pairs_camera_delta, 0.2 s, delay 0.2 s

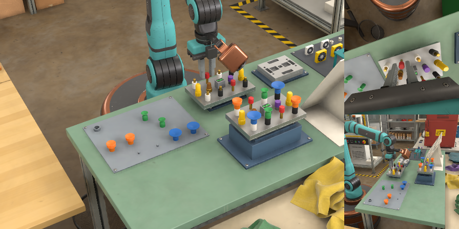R 111 -132 1817, 6 80 60, 92 -28 29, 22. Camera 1068, -6 -80 -60

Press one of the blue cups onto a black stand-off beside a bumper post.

position x=-8 y=-6 z=-34 rotation rx=+0.2 ry=+2.0 rz=+1.5
